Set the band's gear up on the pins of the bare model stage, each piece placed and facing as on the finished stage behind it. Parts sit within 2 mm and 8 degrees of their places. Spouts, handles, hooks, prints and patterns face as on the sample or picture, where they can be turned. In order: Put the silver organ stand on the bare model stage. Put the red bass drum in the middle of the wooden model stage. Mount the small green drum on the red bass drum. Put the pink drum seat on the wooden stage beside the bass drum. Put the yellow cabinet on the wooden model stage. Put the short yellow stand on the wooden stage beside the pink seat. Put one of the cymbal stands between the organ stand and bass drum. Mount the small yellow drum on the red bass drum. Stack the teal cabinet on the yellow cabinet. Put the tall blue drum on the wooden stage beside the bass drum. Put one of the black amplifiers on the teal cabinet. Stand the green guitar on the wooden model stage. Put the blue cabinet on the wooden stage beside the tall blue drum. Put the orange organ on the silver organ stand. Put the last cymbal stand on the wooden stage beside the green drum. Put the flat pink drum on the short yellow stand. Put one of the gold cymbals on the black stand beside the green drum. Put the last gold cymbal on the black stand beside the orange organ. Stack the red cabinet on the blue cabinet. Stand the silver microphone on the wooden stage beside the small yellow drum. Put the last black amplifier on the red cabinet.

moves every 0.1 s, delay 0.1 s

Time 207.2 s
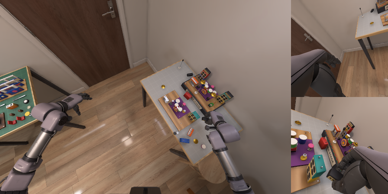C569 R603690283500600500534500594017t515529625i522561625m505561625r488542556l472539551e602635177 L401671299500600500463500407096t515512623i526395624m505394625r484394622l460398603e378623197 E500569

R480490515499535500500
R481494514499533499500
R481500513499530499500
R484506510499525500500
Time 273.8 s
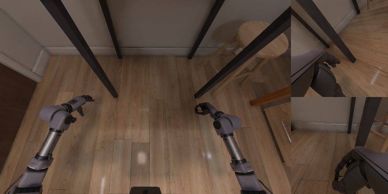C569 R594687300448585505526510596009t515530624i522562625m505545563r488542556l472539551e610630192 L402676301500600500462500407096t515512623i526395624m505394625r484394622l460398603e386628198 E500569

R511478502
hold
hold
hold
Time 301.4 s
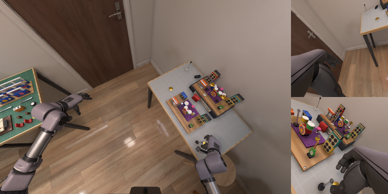C568 R597698245501600500565500576039t515519624i523573625m505573625r489540566l473538560e579625149 L401668302500600500462500408096t515512623i526395624m505394625r484394622l460398603e376621200 E500569

Rm500501500r500500501
R501500500500500500500i500501500r500500501l500500501
Rt500499500m500501500
R500500500
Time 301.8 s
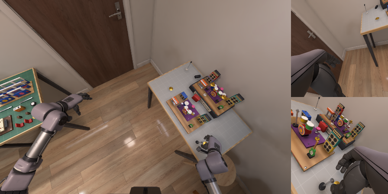C568 R597698245500600500565500576037t515521624i523573625m505573625r489540566l473537560e580625149 L401668302500600500462500408096t515512623i526395624m505394625r484394622l460398603e376621200 E500569

R499504500
R499519500
R500535500
R499545500
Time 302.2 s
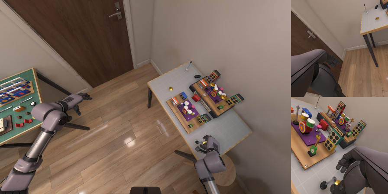C568 R597703245500600500565500576038t515521624i523573625m505573625r489540566l473537560e578626149 L401668302500600500462500408096t515512623i526395624m505394625r484394622l460398603e376621200 E500569

R499547499t500502500i500498500m500498500
R499537499t500505500i500495500m500495500
R500523500t500505500
R500512500t500504500i500495500m500495500
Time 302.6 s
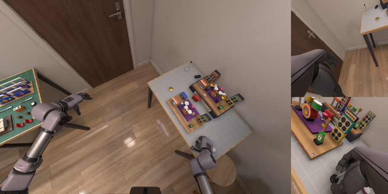C568 R596720245500600500565500576031t515524624i523570625m505570625r489540566l473538560e572633155 L401668302500600500462500408096t515512623i526395624m505394625r484394622l460398603e377621200 E500569

R500507500t500504500i500495500m500495500
Rt500504500i500495500m500495500
Ri500495500m500495500
Rt500506500i500495500m500495500
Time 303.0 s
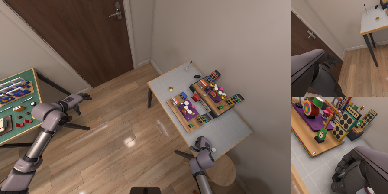C568 R596722245500600500565500576023t515526625i522564625m505564625r489540566l473538560e571634156 L401668302500600500462500408096t515512623i526395624m505394625r484394622l460398603e376621200 E500569

Rt500506500i500495500m500495500
Rt500502500i499494500m500495500
Rt501506498i500498499m500499499
Rt501512497i500497498m500498498r500500498l500500498
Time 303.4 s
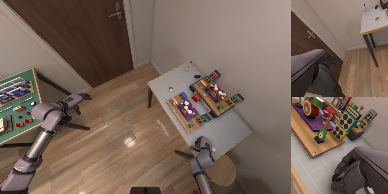C568 R596722245499600500565501576019t515526625i522560626m505559626r489540566l473538560e571634156 L401668302500600500462500408096t515512623i526395624m505394625r484394622l460398603e376621200 E500569

Rt501517496i500495498m500496498r500500497
Rm500495498r500500497l500500497
R501501500t501516496r500500497
R501500500i499494498r500500497l500500498
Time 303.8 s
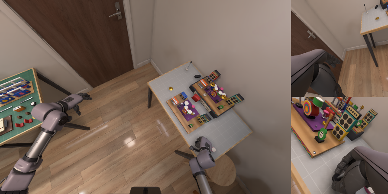C568 R596722245499600500565501576017t515527625i522560625m505559625r489540563l473538557e571634156 L401668302500600500462500408096t515512623i526395624m505394625r484394622l460398603e376621200 E500569

Rm500494498r500500497l500500498
Rr500500497l500500498
R500500500
Ri499493498r500501497l500501498
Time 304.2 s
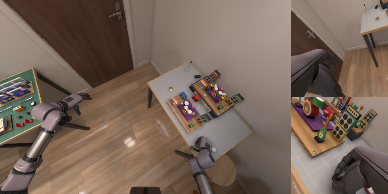C568 R596722245500600500565500576017t515528625i522560625m505560625r489540559l473538555e571634156 L401668302500600500462500408096t515512623i526395624m505394625r484394622l460398603e376621200 E500569

hold
hold
R500486500t502515496m500494497r500501499l500501498
R500471500
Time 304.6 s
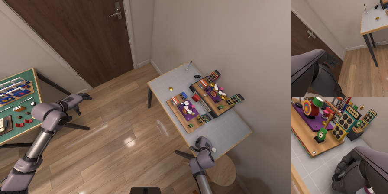C568 R596722245500600500565500576017t515528625i522560626m505560625r488541557l473539553e571634156 L401668302500600500462500408096t515512623i526395624m505394625r484394622l460398603e376621200 E500569

R500458500
R499453502
R497458513500501500500
R493466526500503500500
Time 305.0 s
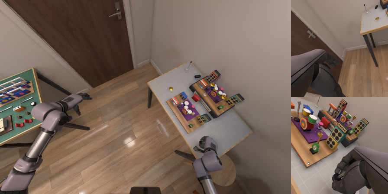C568 R596704246500600500565500576017t515528625i522560626m505560625r488542556l472539551e575628151 L401668302500600500462500408096t515512623i526395624m505394625r484394622l460398603e376621200 E500569

R488475540500505500500
R486481547500505500500
R484484553500506500500
R485488554500506500500
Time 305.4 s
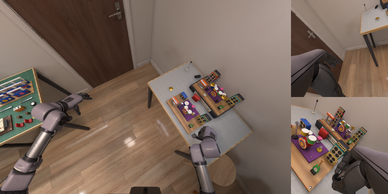C568 R591694263500600500570500571017t515528625i522560626m505560625r488542556l472539551e569638161 L401668302500600500462500408096t515512623i526395624m505394625r484394622l460398603e377621200 E500569

R485494552500506500500
R486499549500506499500
R489510537500504499500
R493521522500502500500
